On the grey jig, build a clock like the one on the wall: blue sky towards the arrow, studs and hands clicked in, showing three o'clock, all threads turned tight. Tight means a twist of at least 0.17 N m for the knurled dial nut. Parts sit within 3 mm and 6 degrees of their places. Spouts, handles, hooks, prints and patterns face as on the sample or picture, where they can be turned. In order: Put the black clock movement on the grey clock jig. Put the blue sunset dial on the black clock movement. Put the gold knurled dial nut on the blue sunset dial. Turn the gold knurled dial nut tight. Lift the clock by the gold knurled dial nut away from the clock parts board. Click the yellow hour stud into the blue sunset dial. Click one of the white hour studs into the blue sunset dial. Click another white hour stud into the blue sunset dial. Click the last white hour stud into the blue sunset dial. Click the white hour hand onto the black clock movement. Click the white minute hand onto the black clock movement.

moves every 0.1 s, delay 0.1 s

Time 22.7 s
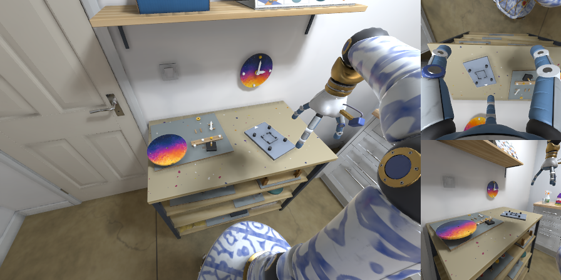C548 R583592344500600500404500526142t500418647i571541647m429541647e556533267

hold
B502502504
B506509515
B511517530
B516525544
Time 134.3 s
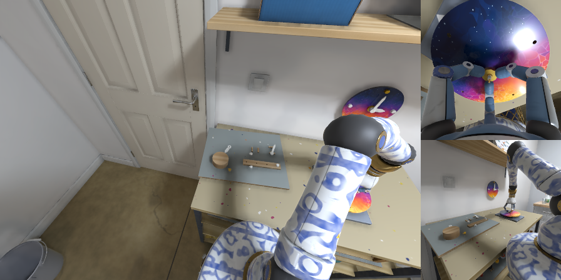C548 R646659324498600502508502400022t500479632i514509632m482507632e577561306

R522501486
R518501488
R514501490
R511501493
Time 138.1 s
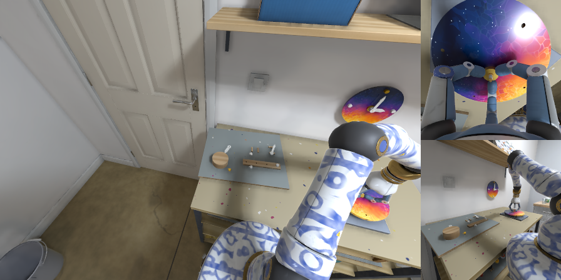C548 R655659318499600501466500406022t500480632i518506632m486511632e581566308

Ri474495481m517481480
hold
hold
R501501499500502501500t500509495i486495492m511491491
Rt500501500i499500500m501500500
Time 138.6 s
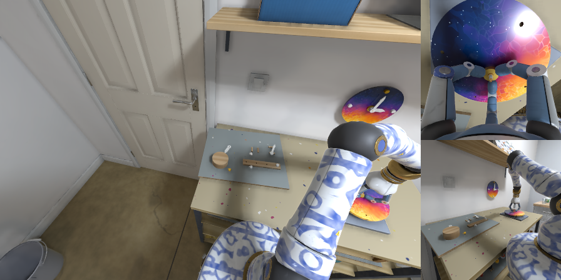C548 R655659318498600501464500407022t500481632i518506632m486511632e581566308

R500500499500501500500t500499500i501500500m499500500
R500501499t500498500i502501500m498501500
Rt500497500i502502500m498501500
Rt500497500i503502500m497502500
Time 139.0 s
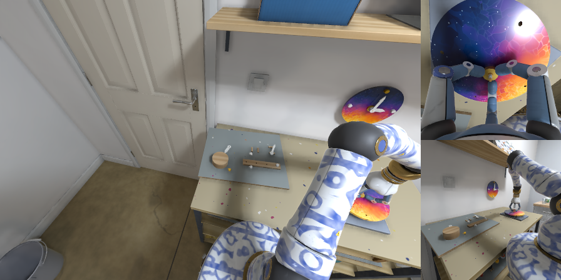C548 R655659318498600501463500407025t500479632i520506632m485512632e581566308

Rt500494500i503504500m494502500
Rt500499500i500503500m497500500
R500493500t500496501i503505501m494501501
R500483500t500492502i507506502m491503502
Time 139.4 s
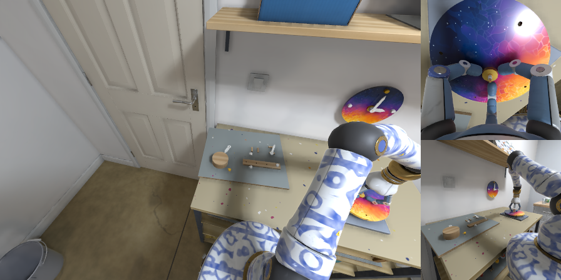C548 R655659318498600501463500407032t500475632i522510632m480513632e581566308

R490478504500497500500t500489507i511508508m487506507
R474480511500493500500i509506507
R461486516500489500500t500496504
R454493518500486500500
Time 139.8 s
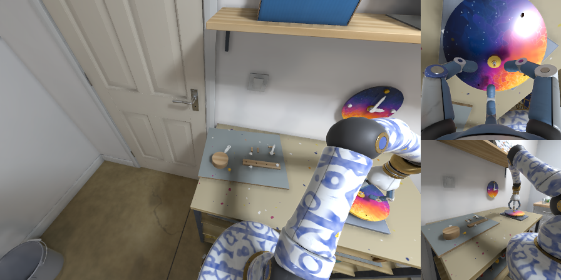C548 R647650321499600501470501405057t500464639i532518639m468519639e571558306

R451498520500485500500t500498501
R450500521500485500500t500499500
R449500520499486501500
R449500520499486501500
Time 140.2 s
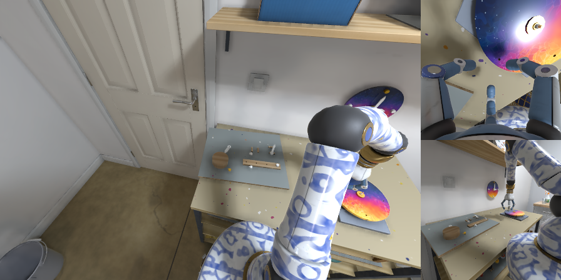C548 R625649330499600501493501400059t500462639i533519640m467519639e556550303

R450500521500485501500
R450500520500485501500
R450499520500486500500
R450499520500486500500
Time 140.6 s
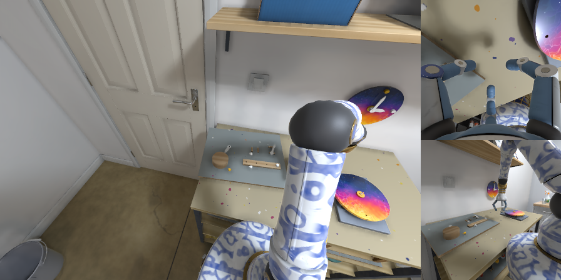C548 R603649339499600500515501401059t500463639i533519640m467519639e544546299

R450500520500485501500
R451500520500485501500
R451500521500486500500
R450500521500486500500
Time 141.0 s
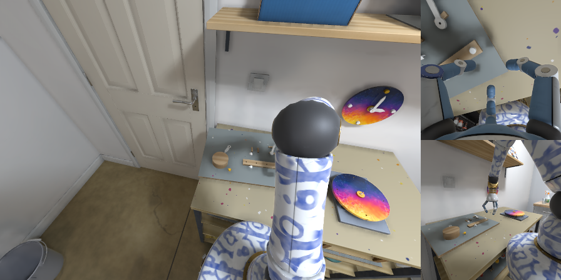C548 R581649348499600500537500407059t500463639i533519640m467519639e535544296

R449500521500485501500
R450500520500485501500
R451500520501486500500
R450500520501486500500e480507502
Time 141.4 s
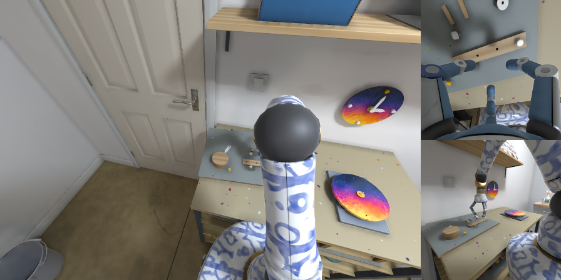C548 R558649358499600500557500418059t500463639i533519640m467519639e527545295

R450500520500485501500
R450500520500485501500
R450500520500485500500
R450500520500486500500
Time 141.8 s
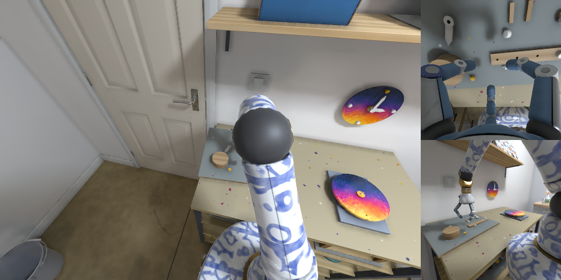C548 R536649367500600500574500433059t500463639i533519640m467519639e519550297

R450501521500486501500
R450501520501485501500
R450500520501485501500
R450500520500485500500
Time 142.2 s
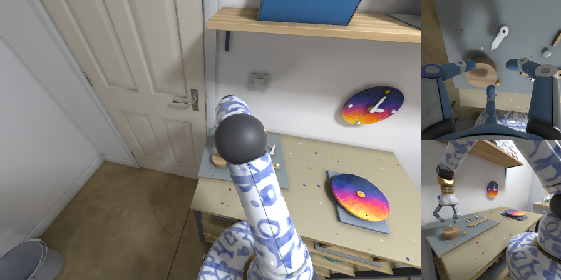C548 R513649376500600500588500452059t500463639i533519640m467519639e512557302

R450501521500486500500
R450501520500486501500
R454503518501487501500
R461506516501488501500
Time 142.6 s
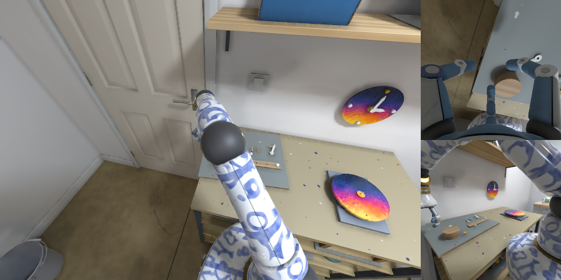C548 R491649385501600499596499472059t500463639i533519640m467519639e505569309

R473509511500492501500
R488512505500497501500
R498509502501499501500
R501504500
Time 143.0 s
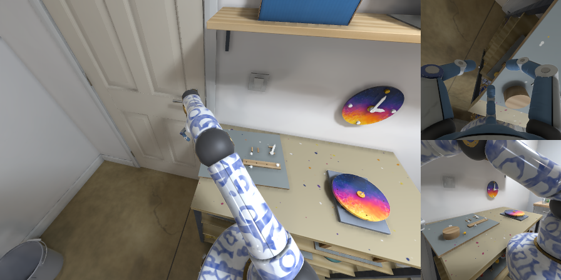C548 R482654389500600499598500482059t500463639i533519640m467519639e503576313

hold
R500500500
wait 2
R501501500
R502506499
